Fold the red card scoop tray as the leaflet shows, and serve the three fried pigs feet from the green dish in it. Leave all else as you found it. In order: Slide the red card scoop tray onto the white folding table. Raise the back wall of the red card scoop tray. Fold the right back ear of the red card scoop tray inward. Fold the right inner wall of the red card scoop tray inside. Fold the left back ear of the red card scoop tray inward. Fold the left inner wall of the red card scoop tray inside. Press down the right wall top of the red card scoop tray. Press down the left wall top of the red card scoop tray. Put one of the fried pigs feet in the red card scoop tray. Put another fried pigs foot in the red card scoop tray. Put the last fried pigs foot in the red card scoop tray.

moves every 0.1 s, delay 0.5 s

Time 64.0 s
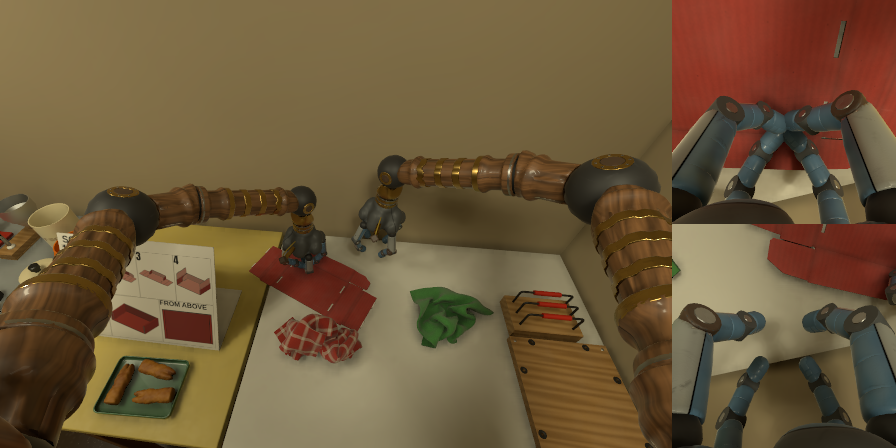C547 R532690410492600503455494589062t500459679i541500679m500540679r460500679e604578339 L476716407497600497405497470004t500512667i508500666m499489667r491500666e408600346

Lt500486492i480500486
Lt500486492m501522485r520500486
Lt500485492i479500485m500522484r520500485
L501501498t500512509i513500511m501488510r487500511
L502497499500501499500t500510508i512500510m501489509r488500510
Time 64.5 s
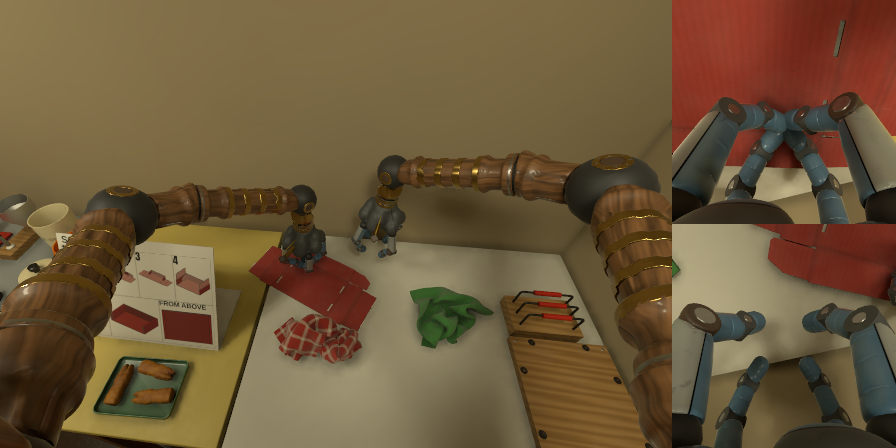C547 R532690410492600502455494589062t500459679i541500679m500540679r460500679e604578339 L476715407497600497405496469003t500512669i507500667m499489668r491500668e407599346

L502495499t500508507i510500508m501492507r491500508
R500499498 L500498498500501499500t500502504i502500504m500497504r497500504
R500499498 Lt500498501m500501502r501500502
L499501497501500499500t500496501i497500501r502500502
L499501497502500499500t500495500i495500500m500504501r504500501
L499501497502500499500t500495500i494500499m500504500r505500500
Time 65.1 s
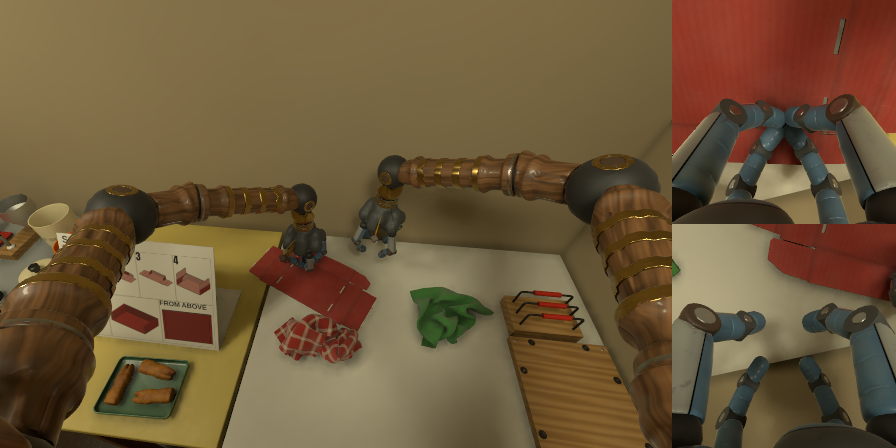C547 R532690410492600503455494589062t500459679i541500679m500540679r460500679e604578339 L476713407498600497405497470012t500516675i513500675m500485675r486500675e407599346

L499501497502500499500t500495500i494500500m500505500r505500500
L499501497503500499500t500495500i494500500m500506500r506500500
L499501496503500498500t500494500i494500500r506500500
L499502497503500498500t500493499m500507499r506500499
L499502497503500498500t500490495i487501493m500513493r513500493
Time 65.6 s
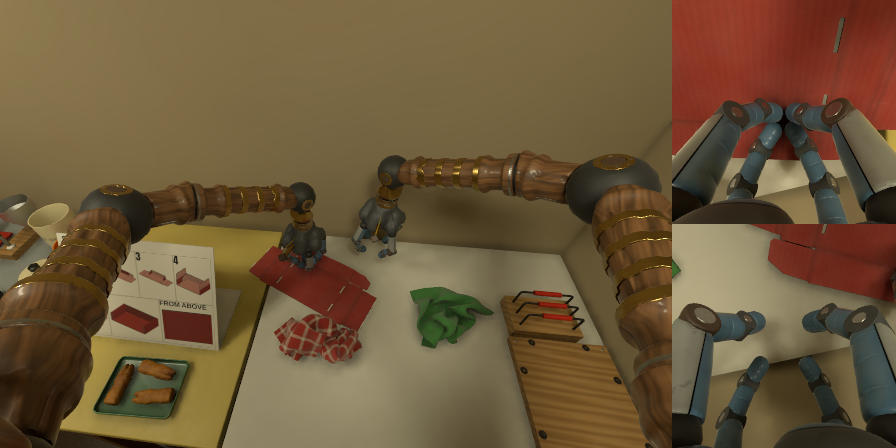C547 R532690410492600503455494589062t500459679i541500679m500540679r460500679e605578339 L477712407499600498405499470013t500515679i515500679m500483679r485500679e405598346

L499503497503501498500t500477485i469501478m500532478r532501478
L499503497503501498500t500470479i459501467m500542468r542501467
L499502497504500498500t500465473i453501457m500548458r548501457
L500501497505500498500i453501458r547501458
L499501497505500498500t500466474m501547459e494500497
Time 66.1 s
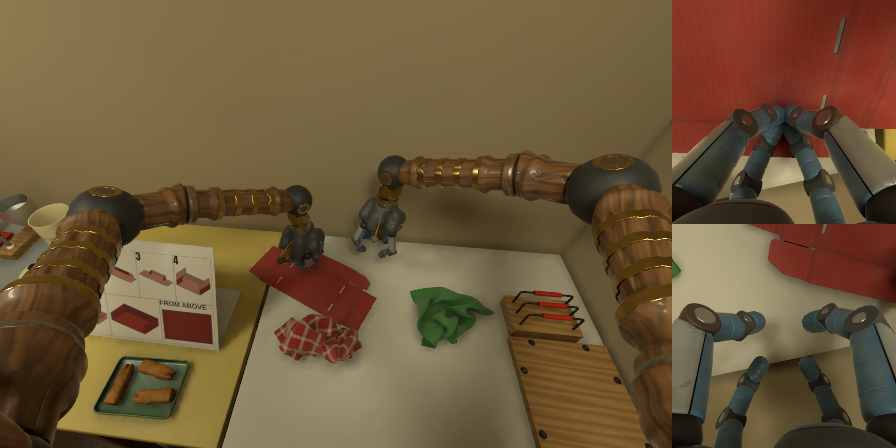C547 R532690410492600503455494589062t500459679i541500679m500540679r460500679e605578339 L476712407502600503405503470005t500511681i510499681m500486681r489499681e401598344

L499501497504500498500
hold
hold
hold
hold
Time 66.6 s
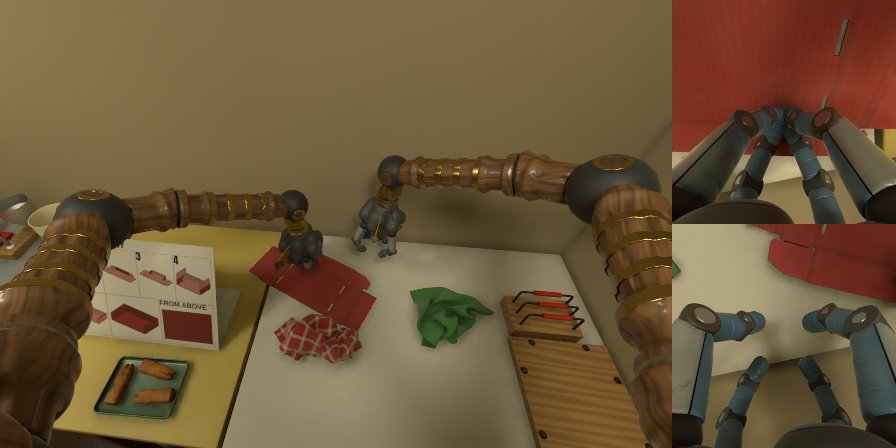C547 R532690410492600502455494589062t500459679i541500679m500540679r460500679e605578339 L476712407505599509405507471000t500509679i508499680m499489680r491499680e397598342

hold
L501497498
L501489498
L500481500500499500500
L498477503500497500500
R501499499 L496480508500493500500
L495487515500488500500e506495504
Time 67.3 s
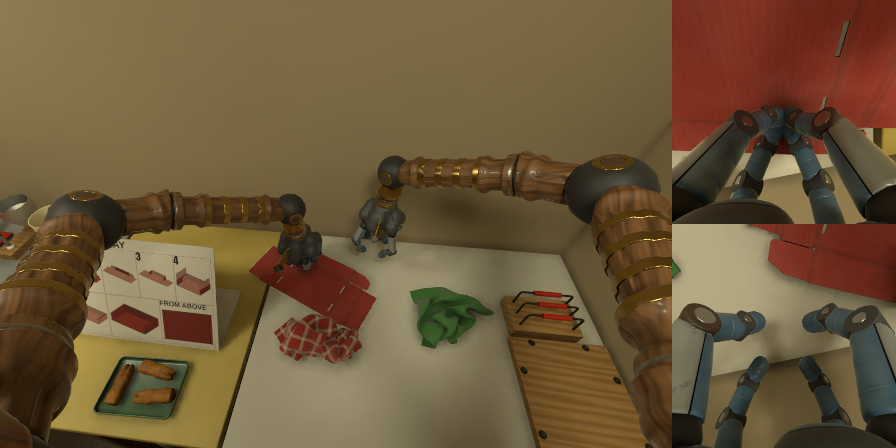C547 R532691410492600503455494589062t500459679i541500679m500540679r460500679e605578339 L476712406506599512405510471000t500509679i508499680m500489680r491499680e395598341

R501500499 L496494515500488500500e510499505
L498498508e507501503
L500499501500498500500
hold
hold
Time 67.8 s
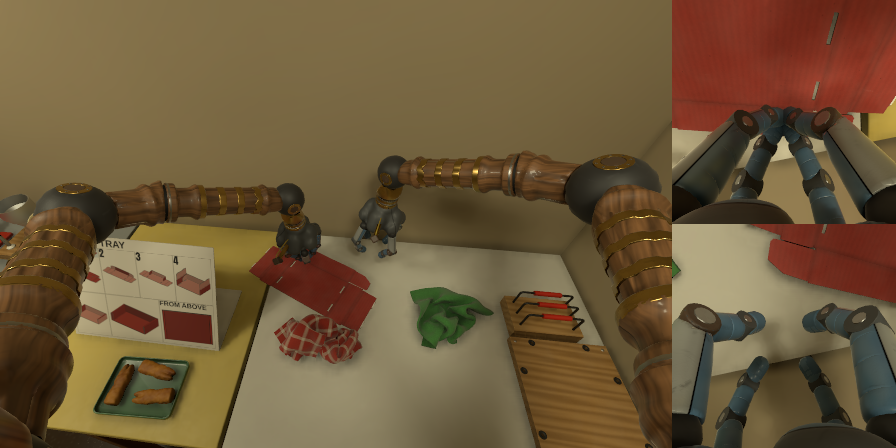C547 R532691410492600503455494589062t500459679i541500679m500540679r460500679e605578339 L475704408506599513407510466000t500509679i508499680m500489680r492499680e393594341

hold
hold
R501499499
R502499498
hold
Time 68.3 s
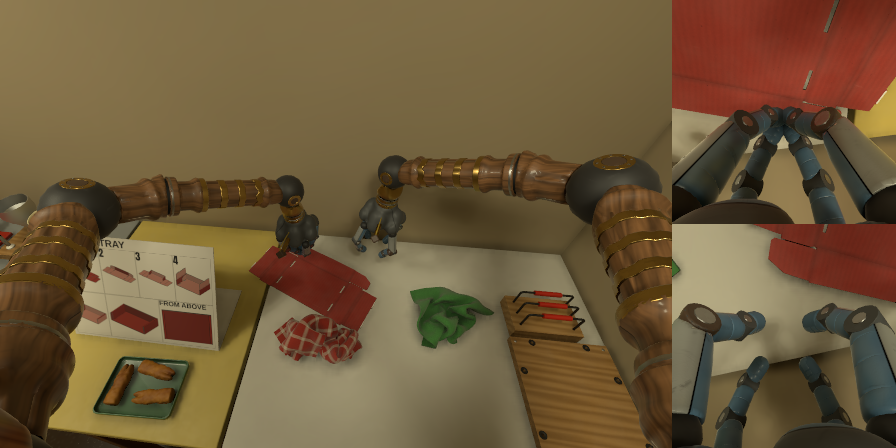C547 R532690410492600502455494589062t500459679i541500679m500540679r460500679e605578338 L474702413505599513411510455000t500509679i508499680m500489680r492499680e395592342

hold
hold
L498499491499504501500t500470477i458501463m500543464r543501463
L497499484498508502500t500490490i482501483m500520483r518501484
L496499482497510502500t500518499i517501499m501485498r486501496
R498499498500501501500 L496499481497510502500t500526500i529501500m501471501r471500500
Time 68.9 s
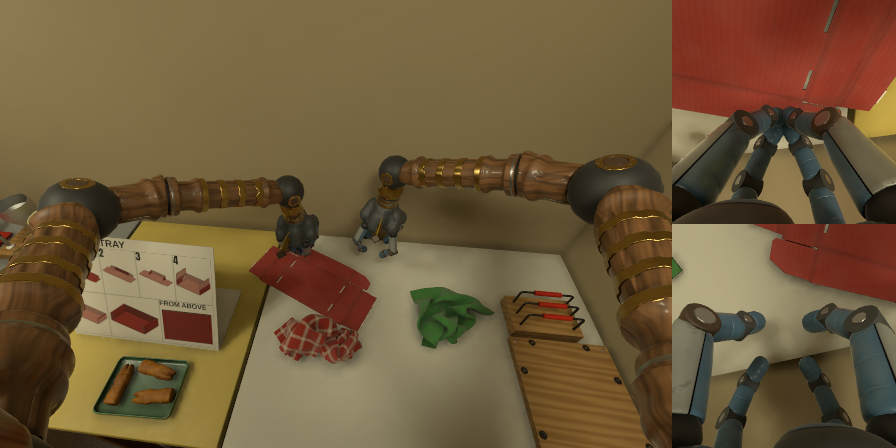C547 R533690409492600503455494589062t500459679i541500679m500540679r460500679e605578338 L474702413505599513411510455000t500509679i508499680m500489680r492499680e395593342

R491500497499504504500 L496499481497509502500t500520501i528500502m500474502r472500502
R483500496497507508500 L497499481497509502500t500515501e500496501
R479500496496508509500 L497499482497510502500
R478501495496508509500 L497499482496510502500r498500500
R477502496497508510500e495516500 L497500481496509502500
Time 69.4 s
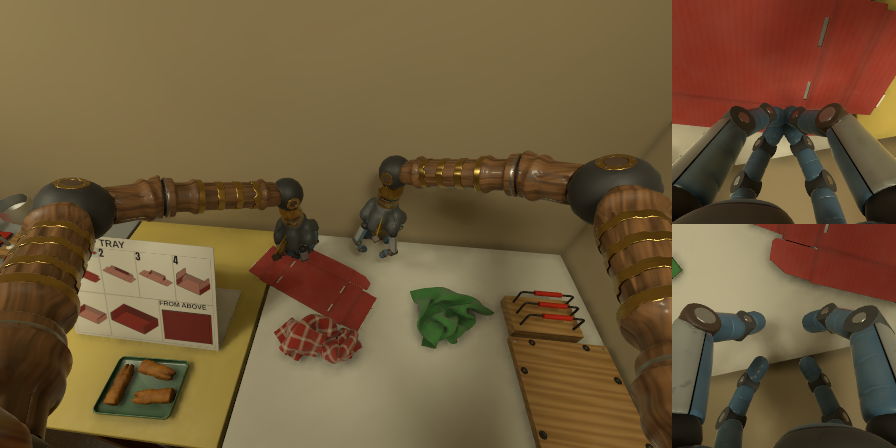C547 R533690409492600502455494589062t500459679i541500679m500540679r460500679e605578338 L473702407504599510407507464005t500512677i510500677m500488677r490500677e393592342

R477503496497509510500 L497500481497509502500
R477503498496509509500 L497500481497509502500
R476504498496508509500 L497499481497509502500
R474506500497508510500 L497499481497510503500
R472508502497509510500e485523500 L497501482497509503500e504497504
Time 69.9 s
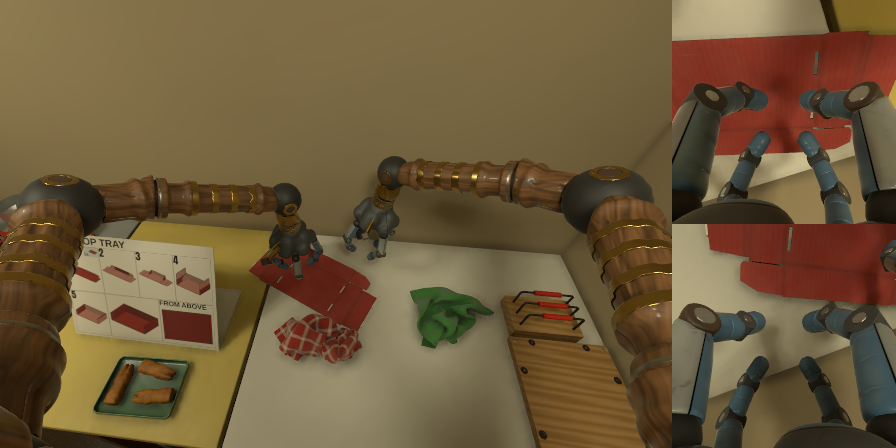C547 R523691408480598499466494594062t500459679i541500679m500540679r460500679e605584338 L471702398501600504402502481056t500538679i537500679m500462679r462500679e390589341

R470511506497508508500e477522503 L498506486497507502500e506501502
R468512509498506507500e470522504 L499511491498505501500e506507502
R471514511e466520504 L500516495e506512501
R478515513500501502500e465516505 L500517498e508513500
R484516511 L500515499e507513501
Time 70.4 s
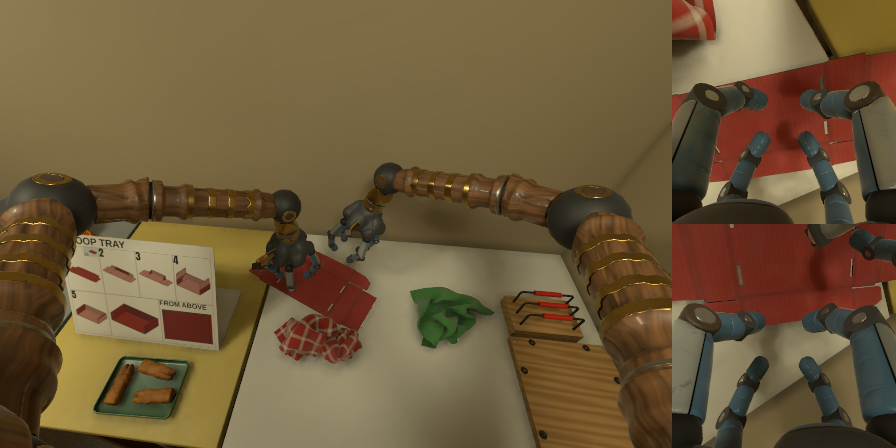C547 R509693408463593496483497598062t500459679i541500679m500540679r460500679e603593337 L469702387498600499400498499056t500538679i538500679m500462679r463500679e388588340

R491518509 L500511498e506509501
R496517504 L501508498
R500514500 L501508499
R500509497 L500511499
R499503497 L499514498r498498501
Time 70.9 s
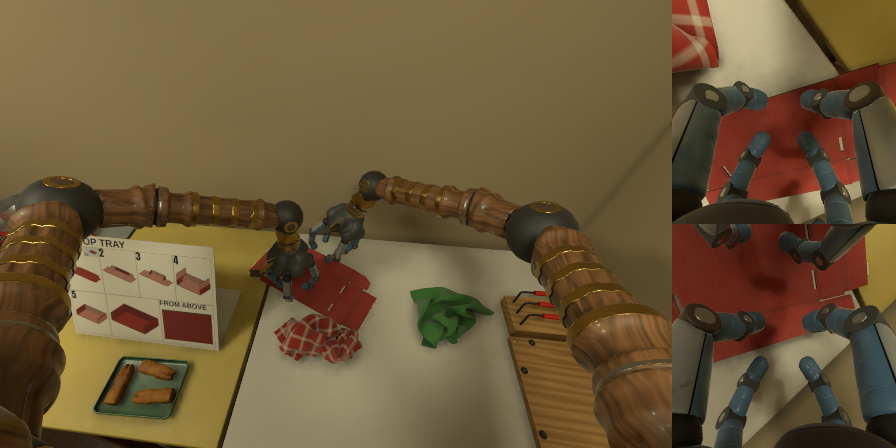C547 R493701413453588496492501600062t500459679i541500679m500540679r460500679e588602339 L468709383496600496400496507056t500538679i538500679m500462679r463500679e390590340

R497501495 L499514498m498497502r497497502
R496501493 Lr497496503
R495500494 Lm497496503r496495503
R495498495r499499500 Lm496496504
R497497496 Lm496495504r495494504
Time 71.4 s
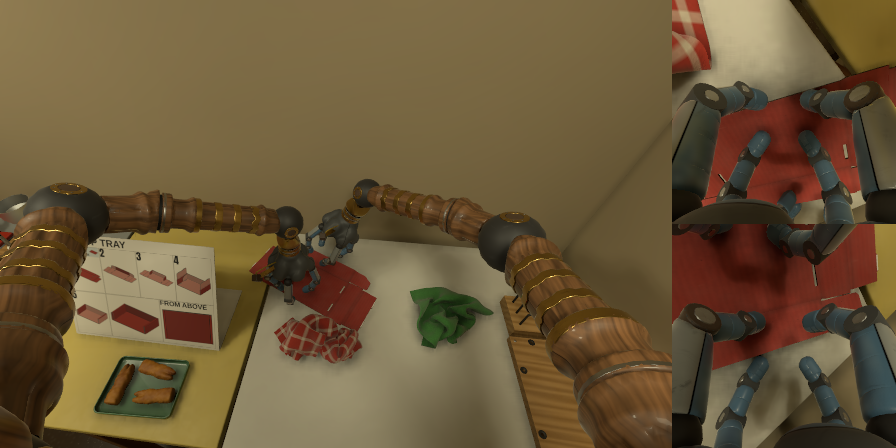C547 R490709416453588496492500600062t500459679i541500679m500540679r460500679e579608339 L468713384497600497400497507054t500538679i538500679m502464677r464503677e391593341

R499496497r499498500 Lr494494504
R499495498 Lm495494505r494493504
R499494498 Lm494493505r493493504
R500493498500501501500 Lr492492505
R500492497500501502500r502498500 Lm493492505r492491505
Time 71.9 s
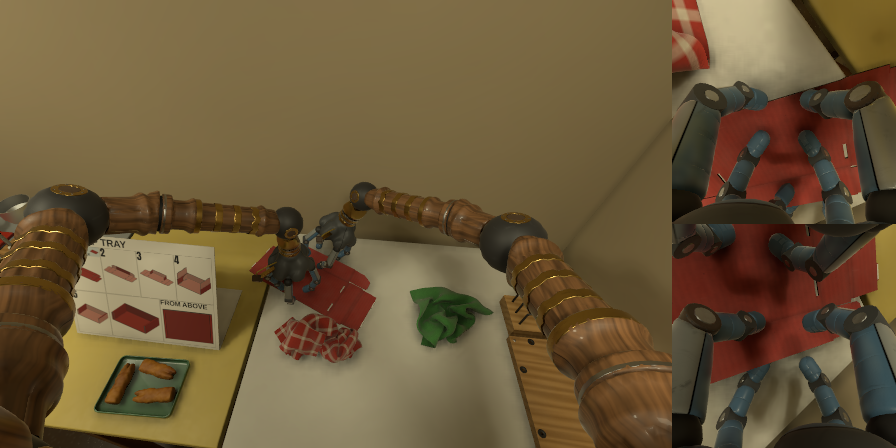C547 R488709414453588496492500600062t500459679i541500679m500540679r460501679e580608340 L468713385497600498400497507054t500538679i538500679m502464677r465503677e390594341

R500491496499500504500 Lr491491505
R500490495499500506500r503498499 L499514497m492492505r490491505
R501489494499500509500r504498498 Lm492492505
R502489493499500511500r505498498 Lm492491505r489491504
R501490492499500512500r506498498e516514490 Lm491491505r489490504
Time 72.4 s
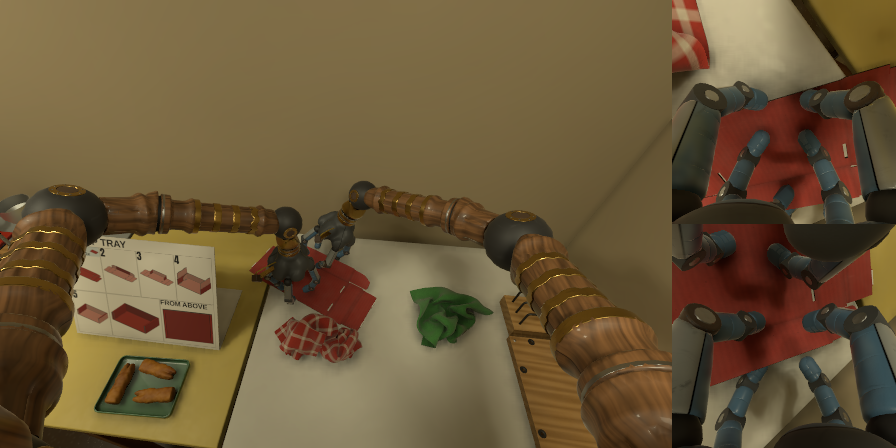C547 R487707413453588497493500600062t500459679i541500679m500540679r457500679e582607340 L468713385498600498400498507054t500538679i538500679m502464677r465502677e390594341

R500491492499500512500r507497498 Lr488490504
R500493492499500511500r508497497 Lm491490505
R500495492499500509500r509496497
R500497493499500507500r510495496 Lm491490505r488489504
R500498494499500506500r511494496 Lm491489505
